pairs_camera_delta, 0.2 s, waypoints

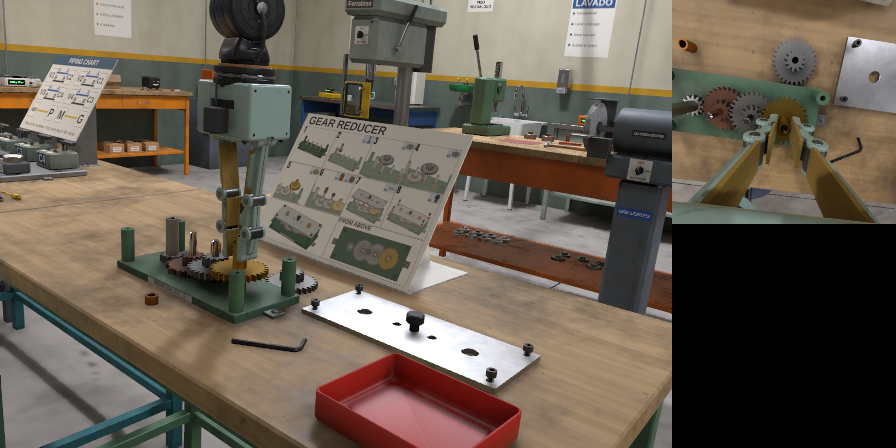R -147 29 929, -7 97 24, 75 21 -63, 21. Base. Camera 356, 7 -97 -24

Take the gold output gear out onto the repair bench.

position x=+3 y=-41 z=-10 rotation rx=-0.1 ry=+0.2 rz=+0.1 grip=-21 | base forward=+0 left=+0 turn_left=+0.0
